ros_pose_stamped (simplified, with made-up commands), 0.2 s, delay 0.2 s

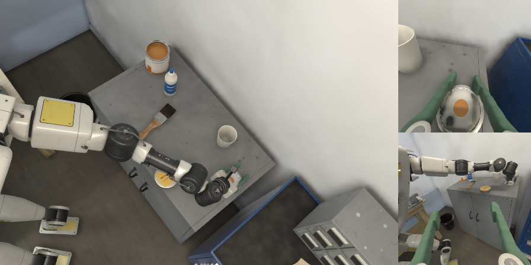R 390 -170 201, 12 96 -25, 99 -14 -4, 124. L 923 318 20, 58 55 -59, 69 -72 0, 40. Camera 630 -62 1309, 7 38 -92, 99 10 12
right_pose: {position: {x: 0.3899, y: -0.1696, z: 0.2009}, orientation: {x: -0.603, y: -0.509, z: -0.452, w: 0.416}}
right_gripper: {position: 0.1240}
left_pose: {position: {x: 0.9230, y: 0.3178, z: 0.0201}, orientation: {x: -0.829, y: -0.331, z: -0.419, w: 0.167}}
left_gripper: {position: 0.0400}

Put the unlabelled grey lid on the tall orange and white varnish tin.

right_pose: {position: {x: 0.3899, y: -0.1698, z: 0.2008}, orientation: {x: -0.603, y: -0.509, z: -0.452, w: 0.416}}
left_pose: {position: {x: 0.8621, y: 0.2638, z: 0.0163}, orientation: {x: -0.832, y: -0.332, z: -0.413, w: 0.164}}
